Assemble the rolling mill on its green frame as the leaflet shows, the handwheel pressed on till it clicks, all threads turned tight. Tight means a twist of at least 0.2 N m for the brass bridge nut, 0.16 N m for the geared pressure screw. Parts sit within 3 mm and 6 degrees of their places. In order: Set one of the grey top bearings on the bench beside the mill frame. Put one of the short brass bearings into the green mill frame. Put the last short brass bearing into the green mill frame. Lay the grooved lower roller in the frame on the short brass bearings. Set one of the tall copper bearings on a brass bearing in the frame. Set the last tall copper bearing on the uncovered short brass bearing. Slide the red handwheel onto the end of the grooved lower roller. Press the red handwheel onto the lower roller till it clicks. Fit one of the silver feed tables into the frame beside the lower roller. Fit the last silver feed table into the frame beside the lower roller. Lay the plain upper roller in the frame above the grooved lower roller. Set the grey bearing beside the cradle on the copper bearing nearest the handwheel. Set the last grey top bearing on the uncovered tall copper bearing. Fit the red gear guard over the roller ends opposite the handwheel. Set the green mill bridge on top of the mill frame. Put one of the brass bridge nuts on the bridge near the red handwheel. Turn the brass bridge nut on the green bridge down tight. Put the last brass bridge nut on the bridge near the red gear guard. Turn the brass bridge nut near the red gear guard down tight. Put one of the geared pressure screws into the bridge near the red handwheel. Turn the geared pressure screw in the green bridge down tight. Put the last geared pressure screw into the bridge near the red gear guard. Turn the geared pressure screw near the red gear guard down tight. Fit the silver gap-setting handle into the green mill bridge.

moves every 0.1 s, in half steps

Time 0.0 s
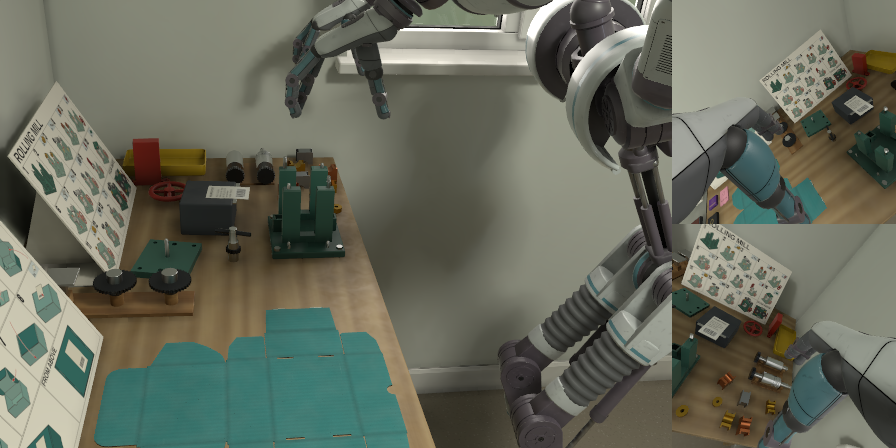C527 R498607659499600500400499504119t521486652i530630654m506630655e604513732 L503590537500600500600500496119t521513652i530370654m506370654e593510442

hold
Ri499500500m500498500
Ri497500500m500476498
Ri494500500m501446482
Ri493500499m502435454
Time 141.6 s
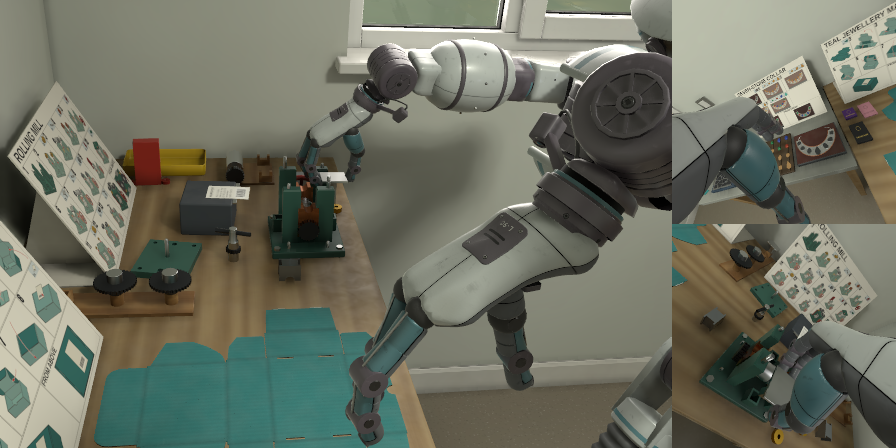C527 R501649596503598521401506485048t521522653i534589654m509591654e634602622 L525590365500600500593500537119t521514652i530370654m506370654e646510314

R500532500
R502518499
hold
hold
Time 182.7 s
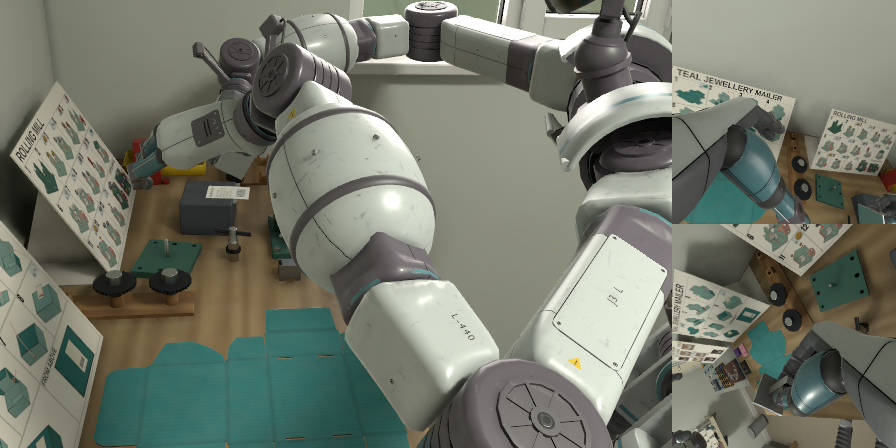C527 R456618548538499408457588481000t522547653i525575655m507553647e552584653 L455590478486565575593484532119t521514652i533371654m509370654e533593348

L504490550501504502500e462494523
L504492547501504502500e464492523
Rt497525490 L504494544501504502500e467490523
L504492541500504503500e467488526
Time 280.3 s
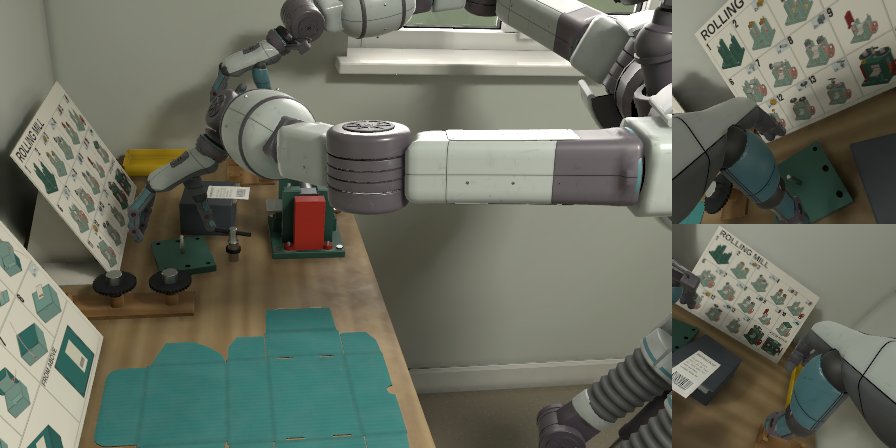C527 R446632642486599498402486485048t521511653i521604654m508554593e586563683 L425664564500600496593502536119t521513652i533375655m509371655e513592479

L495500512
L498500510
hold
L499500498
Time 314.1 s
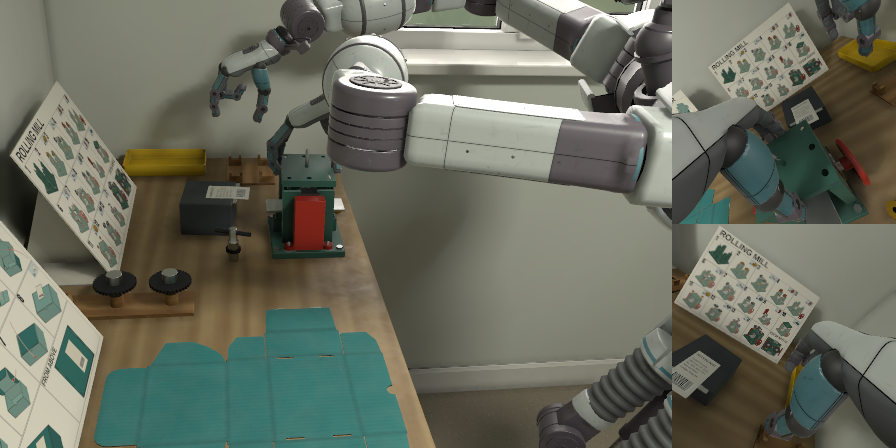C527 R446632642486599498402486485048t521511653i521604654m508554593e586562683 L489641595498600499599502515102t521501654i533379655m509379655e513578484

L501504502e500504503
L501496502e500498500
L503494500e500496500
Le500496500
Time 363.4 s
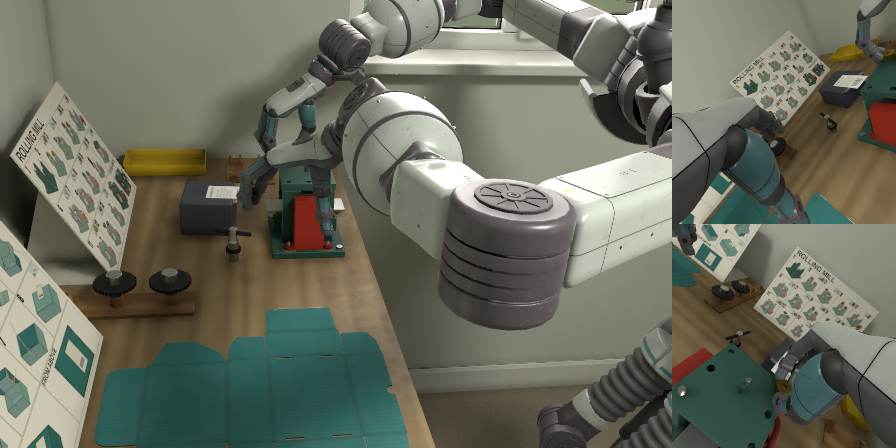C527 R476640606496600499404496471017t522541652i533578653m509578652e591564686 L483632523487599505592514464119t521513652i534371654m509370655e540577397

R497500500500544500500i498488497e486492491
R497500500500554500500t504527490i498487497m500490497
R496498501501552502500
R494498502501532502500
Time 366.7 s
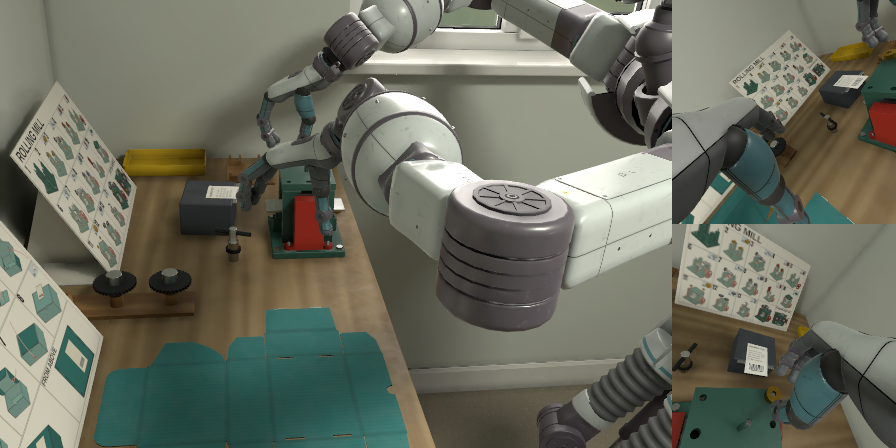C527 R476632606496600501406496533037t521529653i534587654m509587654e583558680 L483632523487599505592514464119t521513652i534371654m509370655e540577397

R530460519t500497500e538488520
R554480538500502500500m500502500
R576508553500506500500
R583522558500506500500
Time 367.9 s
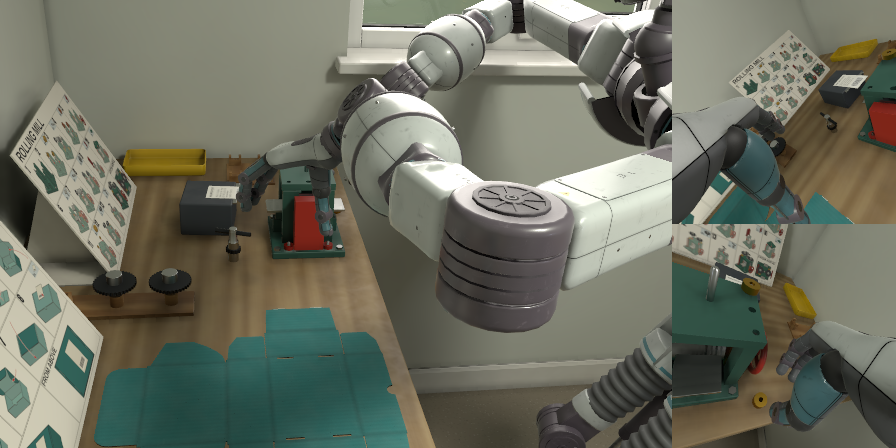C527 R506661626497600501410497544042t521527653i534589654m509589654e609574694 L483632523487599505592514464119t521513652i534371654m509370655e540578397

R500540500
R500530500
R500518500
hold
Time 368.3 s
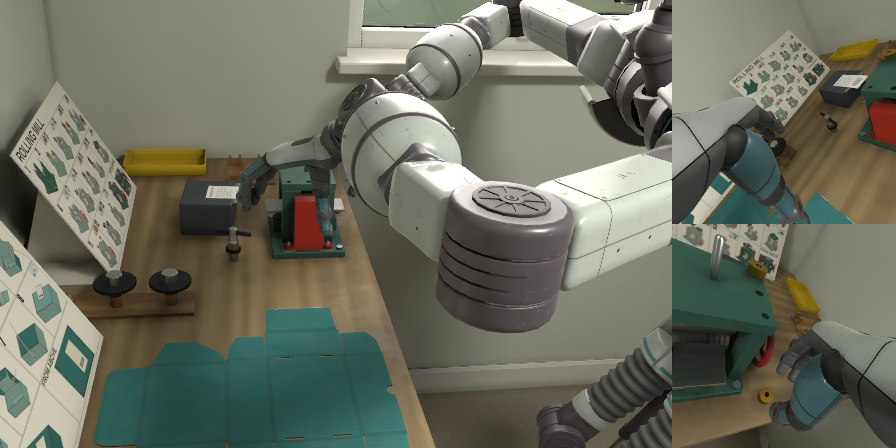C527 R506667626497600501410497544042t521527653i534589654m509589654e608576693 L483632523487599505592514464119t521513652i534371654m509370655e540578397

hold
hold
R499510496
R498522491
R495530491
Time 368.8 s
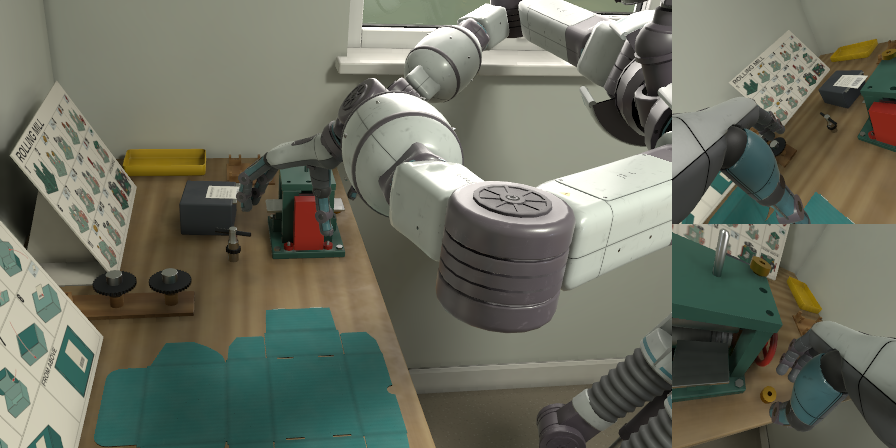C527 R506669625497600501410497544042t521527653i534589654m509589654e606577693 L483632523487599505592514464119t521513652i534371654m509370655e540578397

R493532492e476504491
R498530494500502500500
R500524497
R503520500
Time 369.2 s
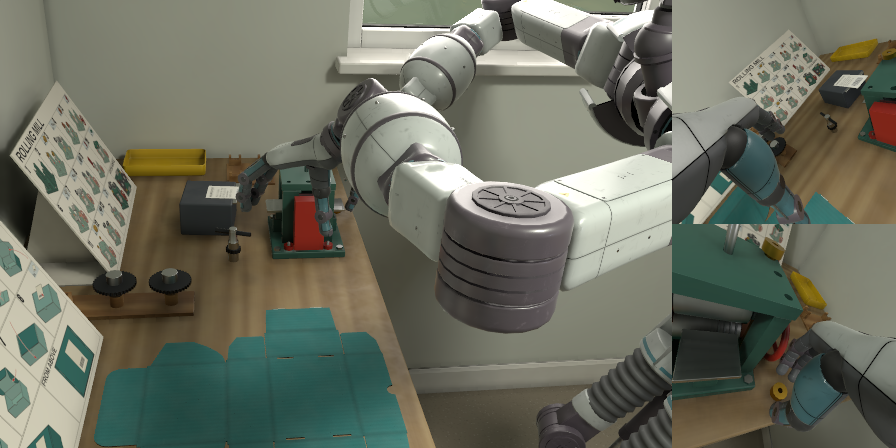C527 R505676624497600501411497545042t521527653i534589654m509589654e602578692 L483632523487599505592514464119t521513652i534371654m509370655e540578397

R500514500e501516502
R500508500e499512498
hold
hold
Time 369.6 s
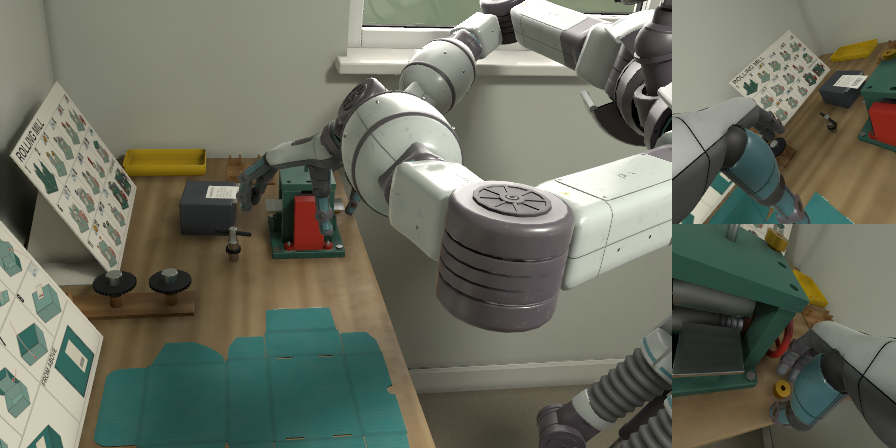C527 R505678624497600501411497545042t521527653i534589654m509589654e602580692 L483632523487599505592514464119t521513652i534371654m509370655e540577397

Rt500502500m500498500
Rt500505500i500496500m500495500
hold
Rt500504500m500495500
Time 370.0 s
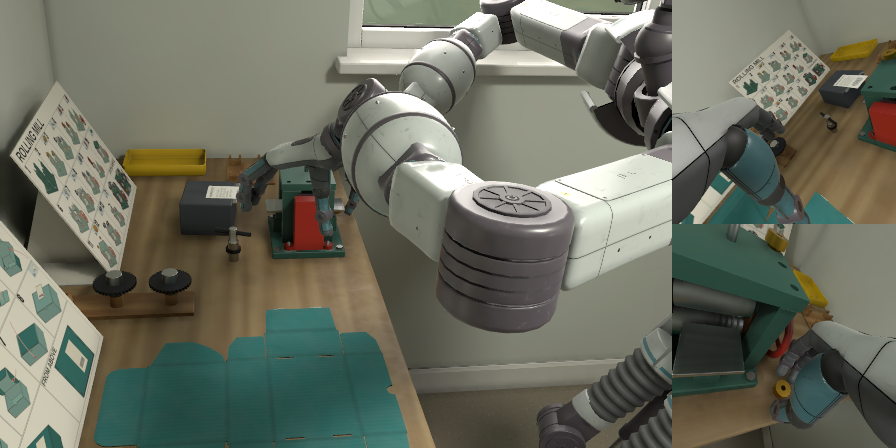C527 R505678624497600501411497545034t521531653i534586654m509585654e602580692 L483632523487599505592514464119t521513652i534371654m509370655e540578397

Rt500504500i500496500m500495500
Rm500495500
Rt500504500i500496500m500495500
Rt500504500i500496500m500495500
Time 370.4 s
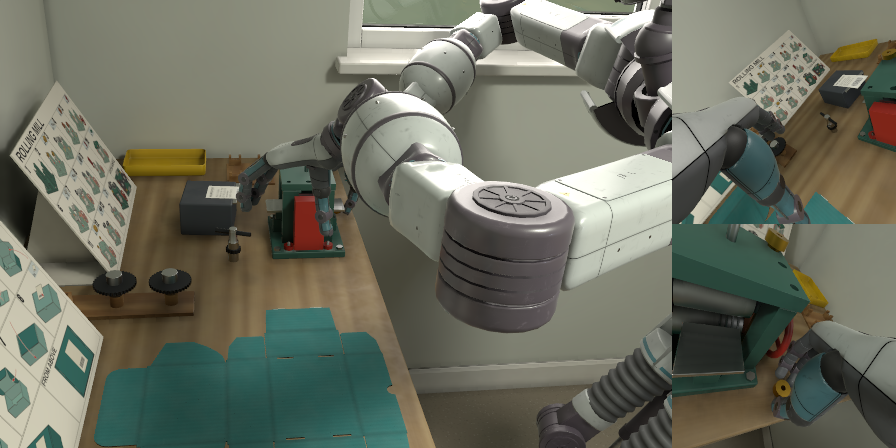C527 R505678624497600501411497545025t521535653i534582654m509579654e602580692 L483632523487599505592514464119t521513652i534371654m509370655e540578397

Rt500504500i500496500m500495500
Rt500504500i500496500m500498500
Rt500499500i500496501m500501500
Ri500499501
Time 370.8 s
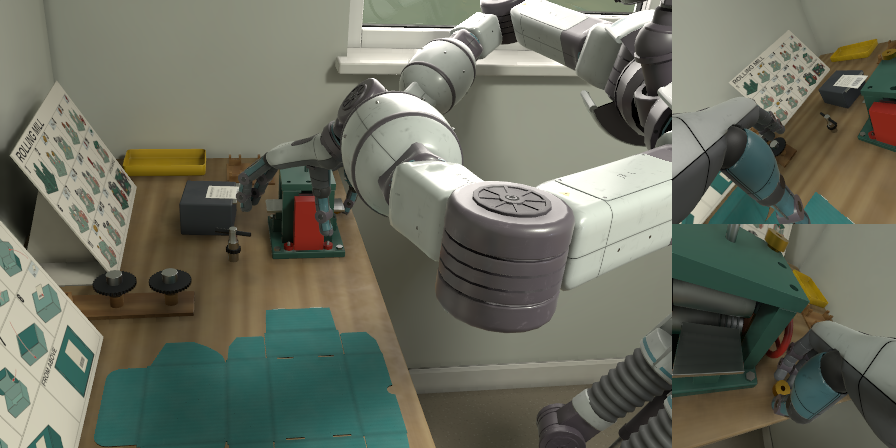C527 R505678624497600501411497545020t521537654i534578655m509577655e602580692 L483632523487599505592514464119t521513652i534371654m509370655e540578397

Rt500506498i499499499m500496498
Rt501512497i499497498m500493498
Rt501510498
Rt501510498i499496499
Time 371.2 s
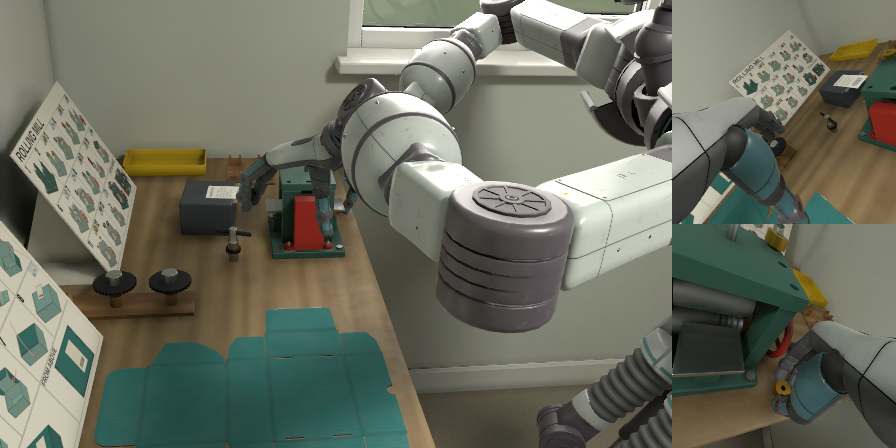C527 R505678624497600501411497545018t521538653i534577654m509576655e602580692 L483632523487599505592514464119t521513652i534371654m509370655e540578397

Rt501510498m499494498
hold
Rt501511497
R500498500t501513496i499494498m500493497
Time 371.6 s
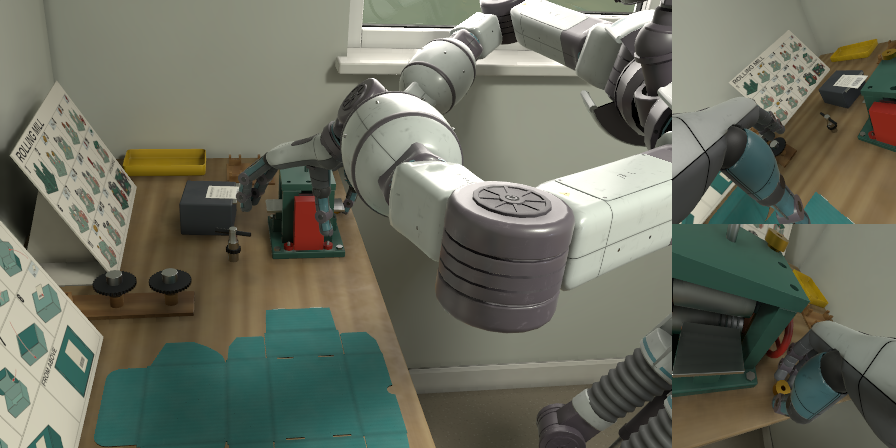C527 R505678624497600501411497545018t522538653i533577654m509576655e602580692 L483632523487599505592514464119t521513652i534371654m509370655e540578397

R500484500t501520494i499490497m500489496
R503466500500498500500t501521493m500489495
R515450502500494500500t502522493i498490497m499488495
R531444505500488500500t502522493i498490497
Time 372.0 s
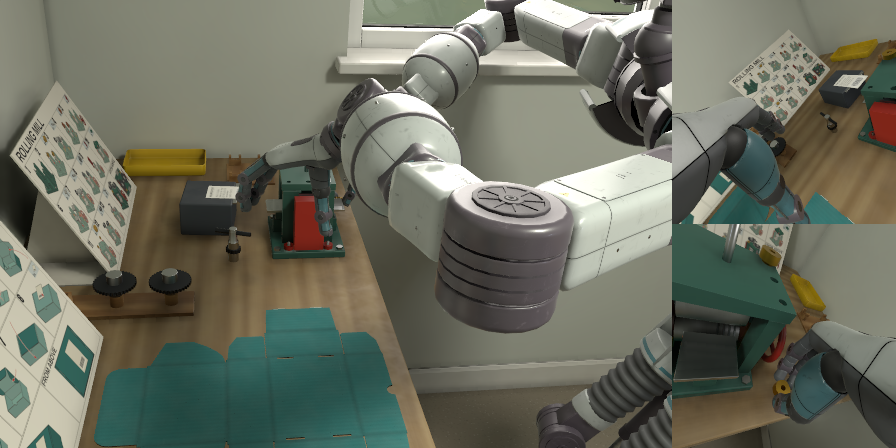C527 R506671624497600501410497543017t521539653i534577654m509575655e606578693 L483632523487599505592514464119t521513652i534371654m509370655e540578397

R556448509500482500500
R577454512500476500500t502523492m499487494
R593462515500468500500t502526491i498488496m499486494
R601468515500460500500
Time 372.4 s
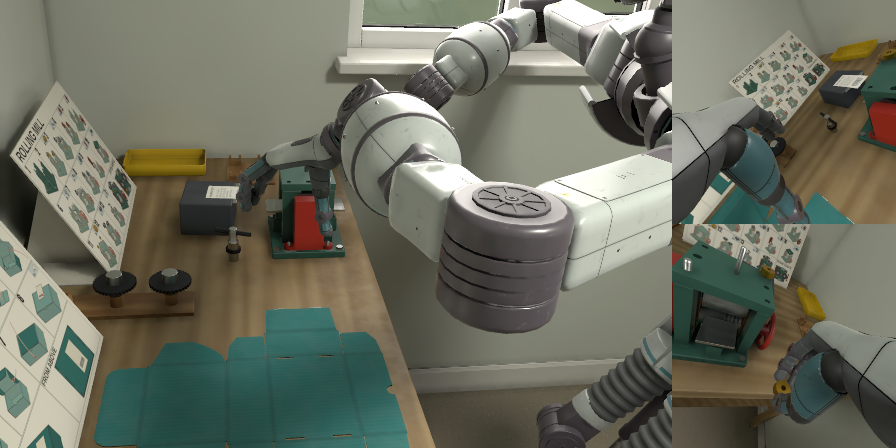C527 R522661626496600502403496526016t521539653i534577654m508575655e630581698 L483632523487599505592514464119t521513652i534371654m509370655e540578397

R600468508499452498500t502526491
R592464499499446498500e654542490
R557454477499442498500e594530492
R516448454497442500500
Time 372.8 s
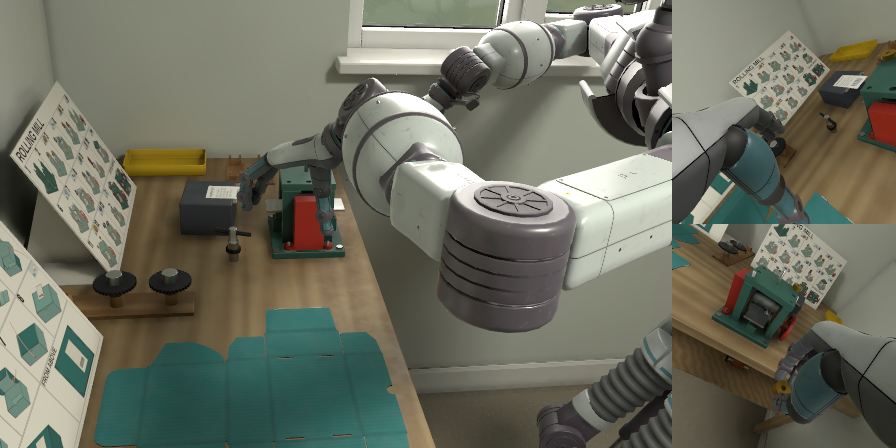C527 R540653625496600501401496487016t521539653i533577654m508575655e660588698 L484632523487599505592514464119t521513652i534371654m509370655e540578397

R478450445499442498500
R454458445497440497500
R444462445497440497500
R441462445499442498500
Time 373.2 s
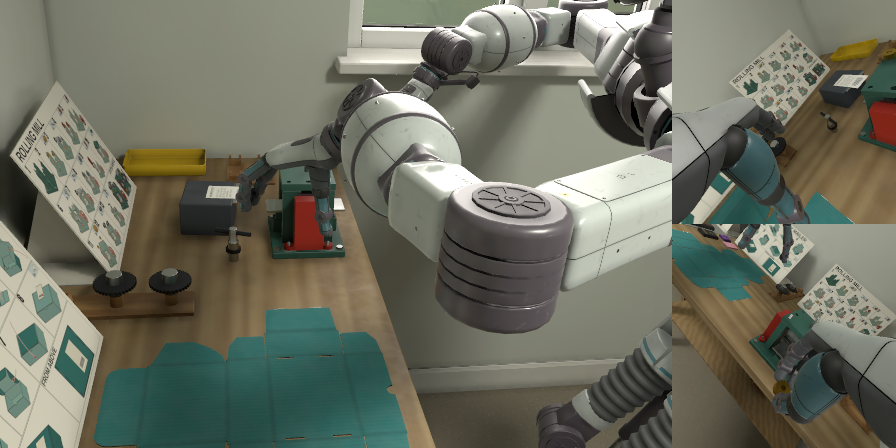C527 R533643613497600499416497445016t521539653i533577654m508575655e646583699 L483632523487599505592514464119t521513652i534371654m509370655e540578397

R434462440497442500500e376450495
R426462437497442500500e365444486
R421462434499448498500e361444473
R417464429499454498500e362450464
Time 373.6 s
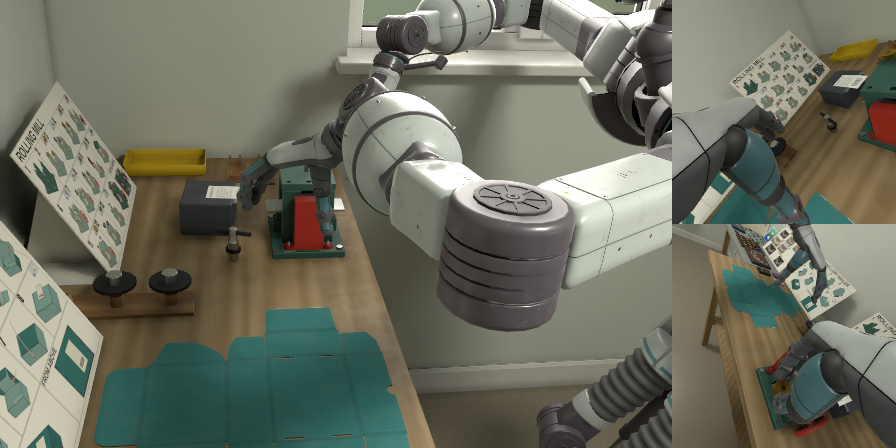C527 R518635600498600498447497416016t521539653i533577654m508575655e618571696 L483632523487599505592514464119t521513652i534371654m509370655e540577397

R422472433500464500500
R432480440498474501500
R445496452498482501500
R457510463498488501500
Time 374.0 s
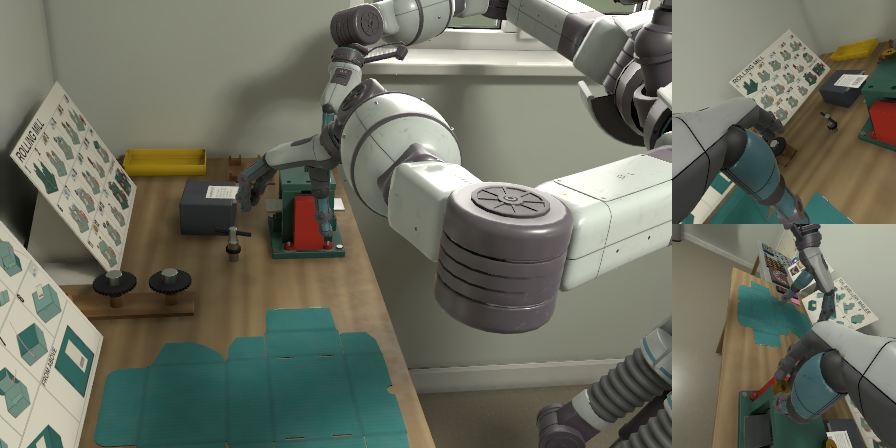C527 R503630587499600497467497406016t521539653i533577654m508575655e594566687 L483632523487599505592514464119t521513652i534371654m509370655e540578397

R472522477500492500500
R488526489500496500500e477502489
R497518497
hold
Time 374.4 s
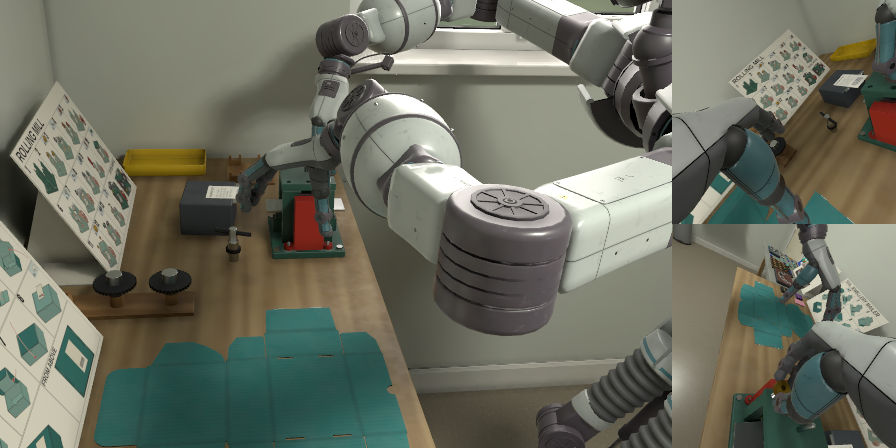C527 R499635584499600497470497405016t521539653i533577654m508575655e588567684 L483633523487599505592514464119t521513652i534371654m509370655e540578397

R501498502500500503500t501526491m500485493
hold
Rt501527490
R499502498t502528490i498488496
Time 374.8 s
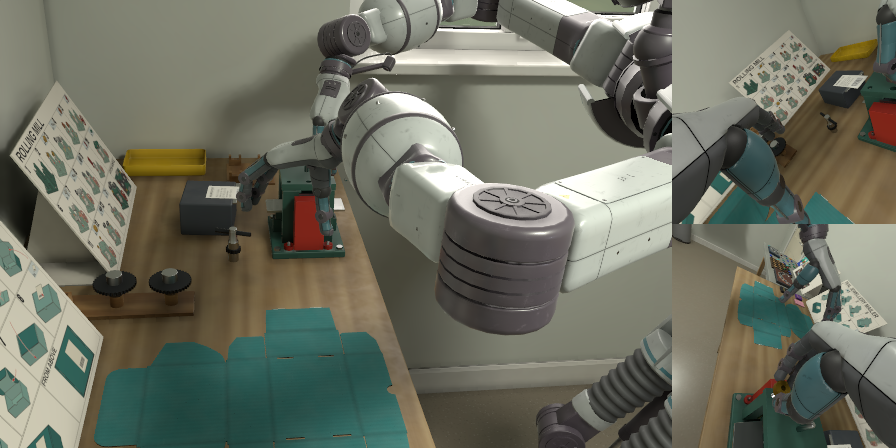C527 R499635584498600497470497405016t521539653i533576654m509575655e588567685 L483632523487599505592514464119t521513652i534371654m509370655e540578397

R499506498
R502508499
R502508499
R500508500500502500500
